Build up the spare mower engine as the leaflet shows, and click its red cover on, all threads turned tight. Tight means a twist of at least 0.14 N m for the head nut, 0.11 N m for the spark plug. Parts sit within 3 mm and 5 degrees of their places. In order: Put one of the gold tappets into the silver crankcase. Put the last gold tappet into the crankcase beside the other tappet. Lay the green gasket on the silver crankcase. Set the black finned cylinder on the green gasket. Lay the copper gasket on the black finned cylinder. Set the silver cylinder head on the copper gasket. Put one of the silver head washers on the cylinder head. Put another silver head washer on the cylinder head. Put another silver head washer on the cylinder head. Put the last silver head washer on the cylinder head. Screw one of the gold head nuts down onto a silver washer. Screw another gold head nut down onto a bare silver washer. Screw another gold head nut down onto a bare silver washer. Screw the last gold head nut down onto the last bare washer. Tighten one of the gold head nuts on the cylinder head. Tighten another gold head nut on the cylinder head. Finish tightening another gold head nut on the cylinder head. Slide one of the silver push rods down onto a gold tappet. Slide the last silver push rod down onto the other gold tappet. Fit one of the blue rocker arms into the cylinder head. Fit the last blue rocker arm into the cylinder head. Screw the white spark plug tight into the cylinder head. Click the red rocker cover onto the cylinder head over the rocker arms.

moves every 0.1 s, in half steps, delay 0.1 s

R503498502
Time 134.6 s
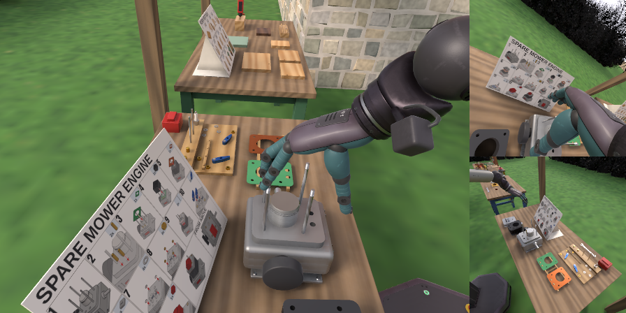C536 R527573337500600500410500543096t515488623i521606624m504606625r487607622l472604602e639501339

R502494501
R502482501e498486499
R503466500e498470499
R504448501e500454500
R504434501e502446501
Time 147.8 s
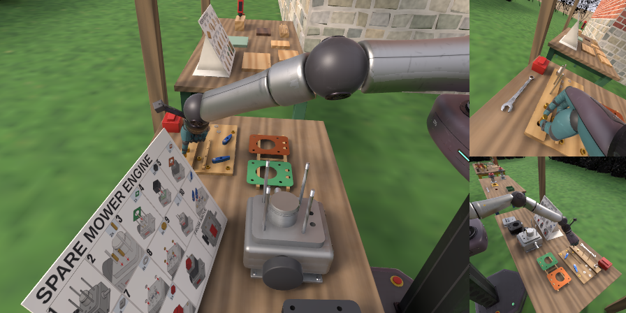C536 R465636454474597501505500600001t515535624i516558625m507544566r490541558l478540553e544543382

hold
hold
hold
R511470498
R525444493
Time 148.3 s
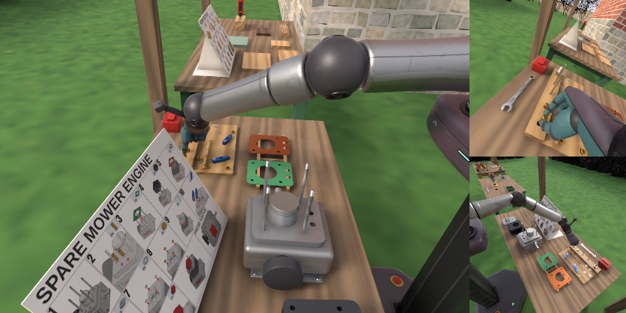C536 R465635454474597501505500600001t515535624i516558625m507544565r490542558l478541552e544543381

R554422479
R585420467
R613432455
R629448449501502498500
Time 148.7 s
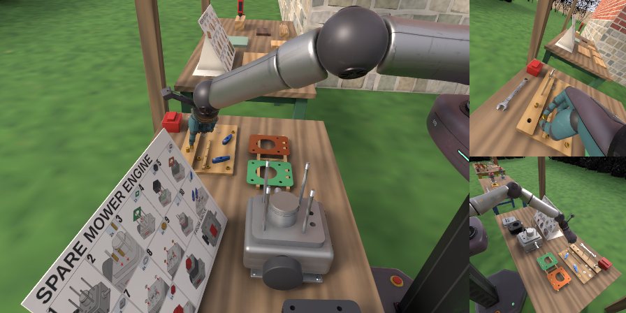C536 R473624451474596501505500600001t515535624i516558625m507544565r490542558l478541552e545531374

R637464445
R641474445
R641482445
R643488446
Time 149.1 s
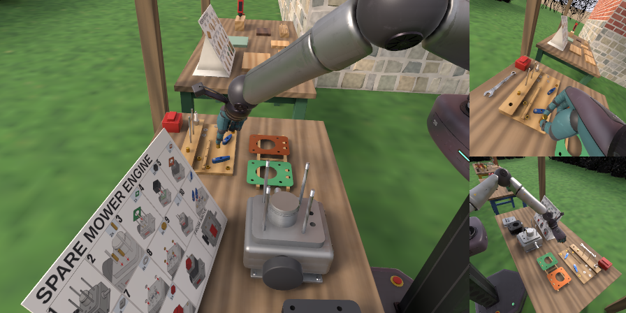C536 R494618442474596502505499600001t515535624i516558625m507544565r490542558l478541552e552515360

R641494445
R641496445
R641498442
R640498440
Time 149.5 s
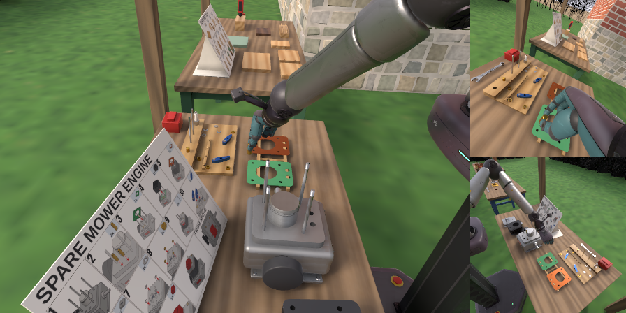C536 R517617433474597502505499600001t515535624i516558625m507544565r490542558l478541552e560506350

R636498435
R634498431
R627498423502500501500
R620498413
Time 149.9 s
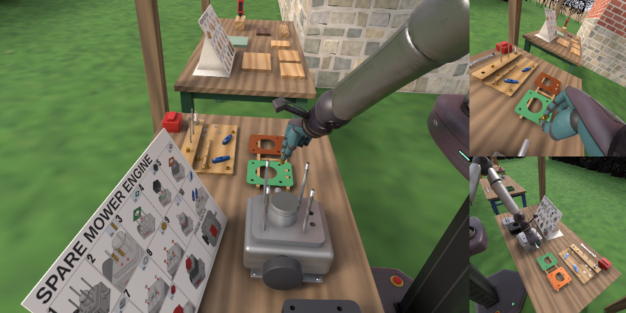C536 R538617422474597502505499600001t515535624i516558625m507544565r490542558l478541552e570501340

R601496398503502500500
R577496383503502500500
R535496373503502500500
R497498368504502501500e661548403
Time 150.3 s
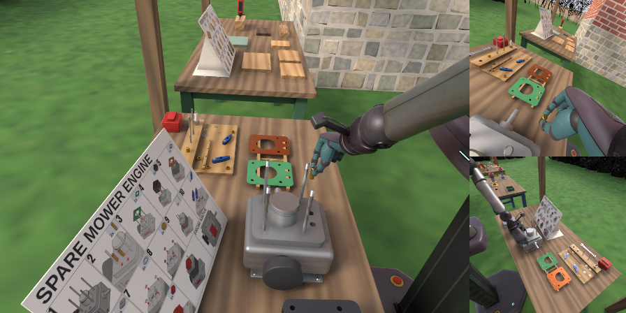C536 R554616405474596504506498600001t515535624i516558625m507544565r490542558l478541552e588503323

R471502374e633552429
R462508390503502500500e598550451
R471516426e555544470
R484524460e521534483
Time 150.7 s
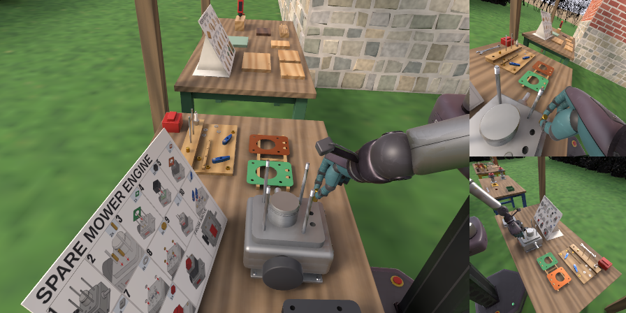C536 R550617386473596506507495600001t515535624i516558625m507544565r490542558l478541552e611510309

R495520487e503520492
Re497508498
hold
hold
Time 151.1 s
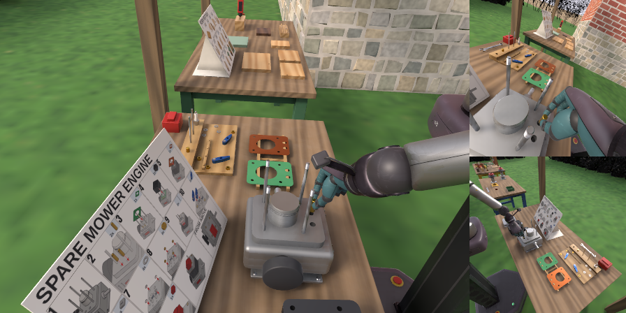C536 R549620382474596506508495600001t515535624i516558625m507544565r490542558l478541552e613515307

hold
hold
hold
R500500503
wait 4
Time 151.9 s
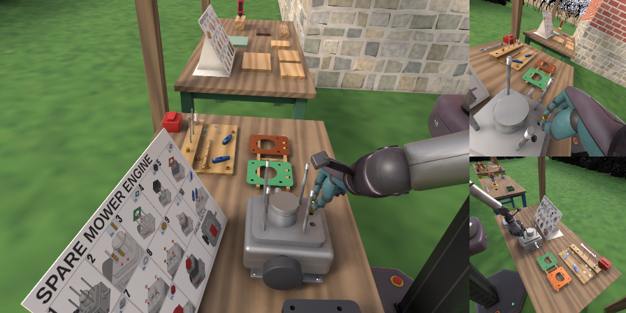C536 R548620382474596506507495600001t515535624i516558625m507544565r490542558l478541552e613515307

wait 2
R500502503502500501500t500506499i501493498r499501500
R499506502
R499510502
R502512501
R502512501
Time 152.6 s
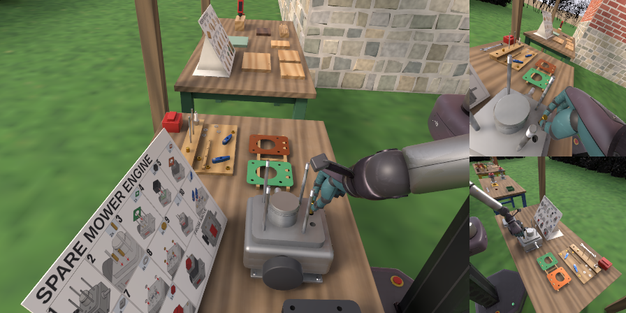C536 R548621382473596507507495600001t515535624i516558625m507544565r489542558l478541552e613516307

R502512501
hold
hold
hold
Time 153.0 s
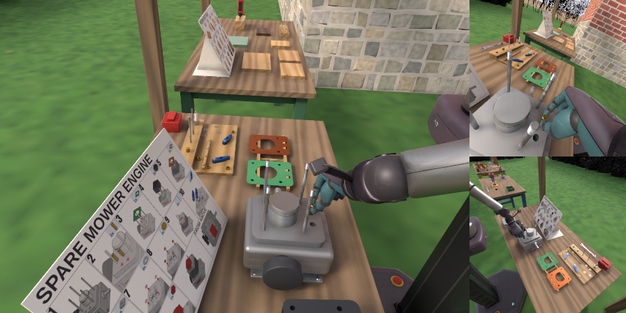C536 R548623382473596507508495600001t515535624i516558625m507544565r489542558l478541552e612518306

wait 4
R500502503
R502506504496500499500
R502510504
R502510504494500498500
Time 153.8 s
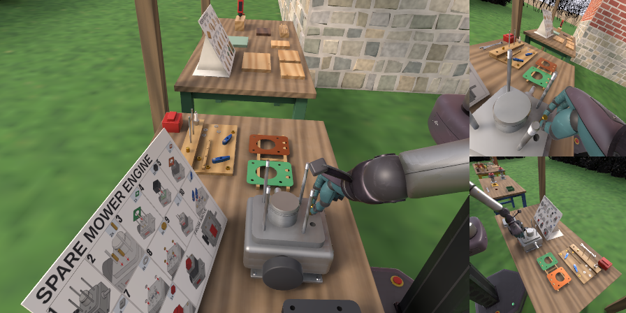C536 R548624382473596506508496600001t515535624i516558625m507544565r489542558l478541552e612518306

R502512504
R500510503497500500500
R500508503
hold
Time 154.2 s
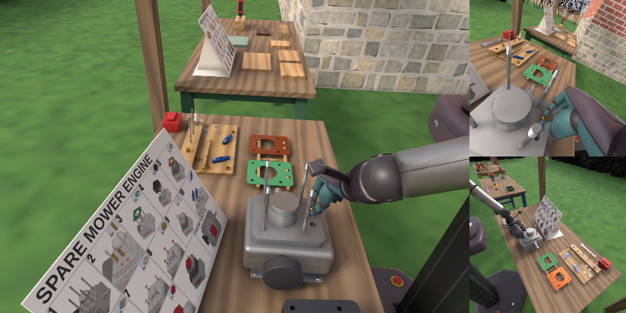C536 R548626383474596504508498600001t515535624i516558625m507544565r489542558l478541552e609517307

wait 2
Rt501505498i501495498
Rt500502500i500498500
Rt500499500i500501500
Rt500497500i500503500
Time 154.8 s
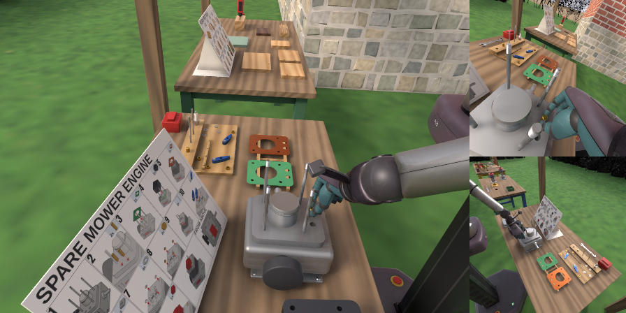C536 R548626383474596504508498600001t515535624i516558625m507544565r489542558l478541552e608517307

Rt500495500i499505500
hold
Rm500500502r500500502l500499502
Ri500502500m500501504r500500503l501498503
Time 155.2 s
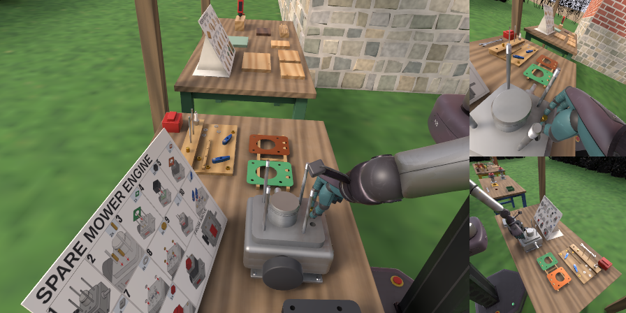C536 R548626383474596504508498600008t515530625i515562626m507544565r489542558l478541552e608517307

Rm500500504r500498506l500499503
Rl501498503
R502498501m500500502r500500502l501498503
R502488501m500500502r500500502l501499503
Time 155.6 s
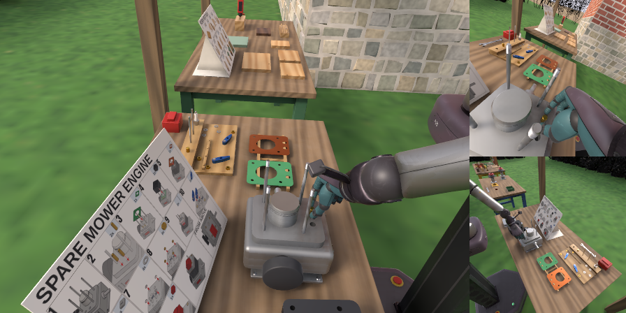C536 R548626383474596504508498600010t515529625i515564626m507544569r490541562l478540555e608517307

R502476501r500500502
R502462501m499500502
R502454501m499500502l500501501
R502462501m500500502r500500501
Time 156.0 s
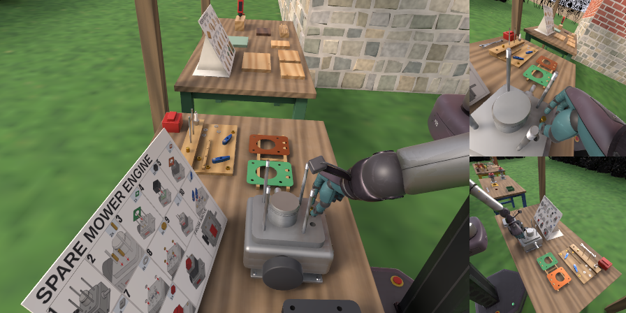C536 R548623383474596504508498600010t515529625i515565626m507544571r490541565l479538558e609515308

Rm500500502
Rm500500502l500500501
hold
hold
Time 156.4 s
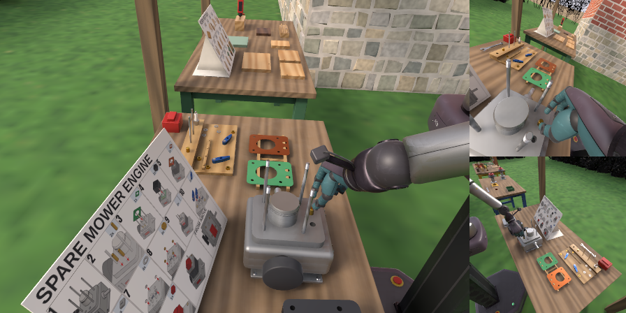C536 R548619383474596504508498600010t515529625i515565626m506544573r490541566l478539559e612512308

R511496530t500499500i499501500
R521496561
R536500599i500501500
R540506621
R533512638
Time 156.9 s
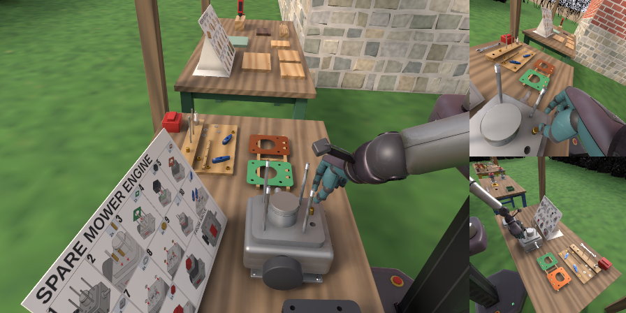C536 R551618390474596504507498600011t515528625i515565626m506544574r490541566l478539560e606509311

R515516642
R480518640
R448516630500498500500
R417514618
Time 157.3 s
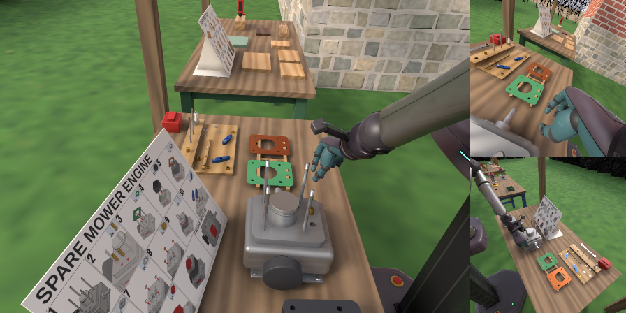C536 R553621412474596504507498600011t515528625i515566626m506544574r490541566l478539560e580505326

R400512608
R387510599
R381510590499500502500
R375508583
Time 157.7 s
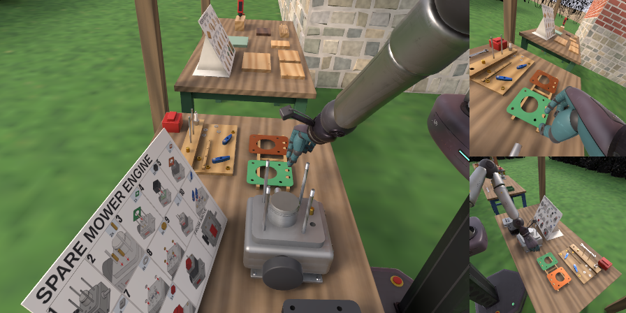C536 R538623429474597504507498600011t515528625i515566626m506544574r490541566l478539560e563507345

R372508578
R368506573500498500500
R367506568e457544568
R365506567e461546570
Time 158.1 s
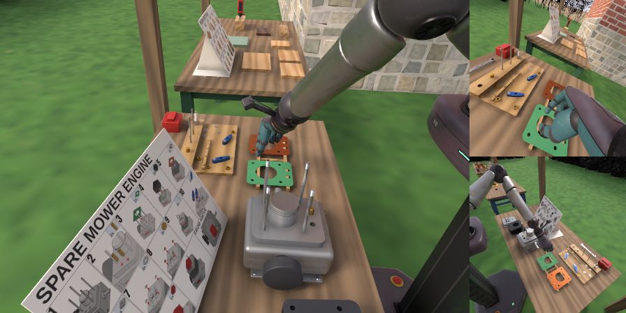C536 R518625442474596503506499600011t515528625i515566626m506544574r490541566l478539560e555512357

R365508567e461556573
R365510567499500502500e464562575
R366510565e466570579
R366512565e469580586
